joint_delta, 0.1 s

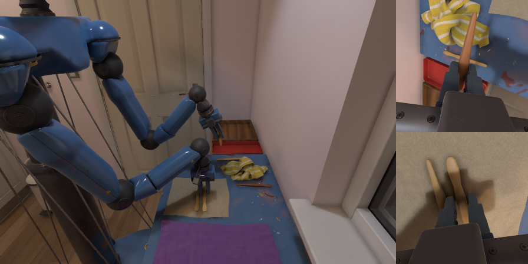R joints -36 16 92 -2 -105 -54, 455 47 846, 5 0 -100, 100 -1 5, 20. L joints 1 13 127 0 -114 -91, 524 224 1017, 42 0 -91, -91 0 -42, 13. Torso joints 685. Base. Camera 494 -612 1504, -7 87 -48, 100 6 -5

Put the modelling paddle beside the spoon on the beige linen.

R501503514500483498500 L500500500500500500496 B500500500
